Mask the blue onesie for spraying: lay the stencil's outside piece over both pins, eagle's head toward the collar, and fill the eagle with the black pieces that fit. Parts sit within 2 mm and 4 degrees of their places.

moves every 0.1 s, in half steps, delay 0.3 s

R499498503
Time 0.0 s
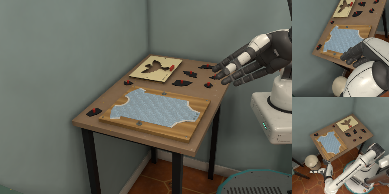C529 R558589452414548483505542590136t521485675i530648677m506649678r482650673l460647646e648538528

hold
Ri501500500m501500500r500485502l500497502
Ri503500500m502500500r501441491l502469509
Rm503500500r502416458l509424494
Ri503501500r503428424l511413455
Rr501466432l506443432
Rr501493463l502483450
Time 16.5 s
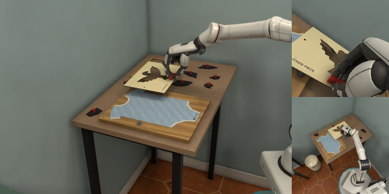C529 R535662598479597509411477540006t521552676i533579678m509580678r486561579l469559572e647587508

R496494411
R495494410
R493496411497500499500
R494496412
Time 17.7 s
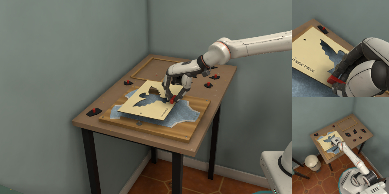C529 R532664545481598508412480542006t521552676i533579678m509580678r486561579l469559572e669587491

R502500499500500500500
hold
R500498500
hold
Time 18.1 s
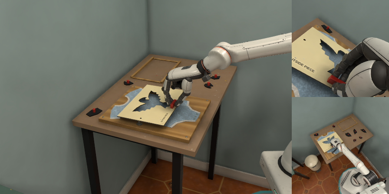C529 R531666543481598507412480542006t521552676i533579678m509580678r486561579l469559572e669587492

R499498498
R499500498502500503500
R497500499
R497500499
R494500499502502503500
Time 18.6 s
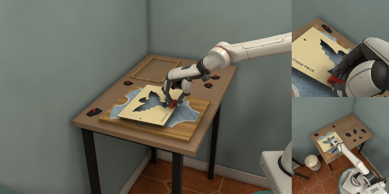C529 R531666542481598507412480542006t521552676i533579678m509580678r486561579l469559572e668587492

hold
R500502500
R500502500
hold
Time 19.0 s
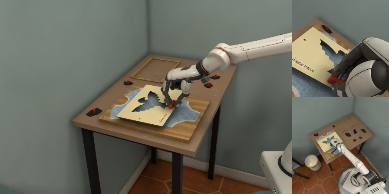C529 R530667542480598509412478543006t521552676i533579678m509580678r486561579l469559572e668587492

hold
hold
hold
R503498501
